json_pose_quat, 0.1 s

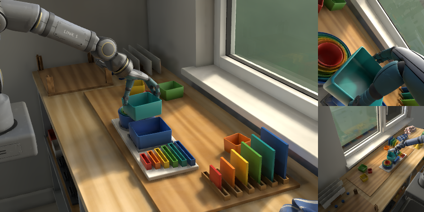R 510 -114 149, 3 -4 -100, 99 11 3, 81, tips 13 -14 101, 18 93 103, 3 91 105. Base. Camera 123 -1283 651, 33 86 -39, 93 -37 -4
{"arm": {"position": [0.510, -0.114, 0.149], "rotation": [0.027, 0.668, 0.744, -0.004], "gripper": 0.081, "thumb": [0.013, -0.014, 0.101], "index": [0.018, 0.093, 0.103], "middle": [0.003, 0.091, 0.105]}, "base": [0.000, 0.000, 0.000]}

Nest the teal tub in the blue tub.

{"arm": {"position": [0.513, -0.157, 0.137], "rotation": [0.031, 0.712, 0.701, -0.005], "gripper": 0.079, "thumb": [0.011, -0.004, 0.103], "index": [0.018, 0.080, 0.107], "middle": [0.003, 0.083, 0.107]}}
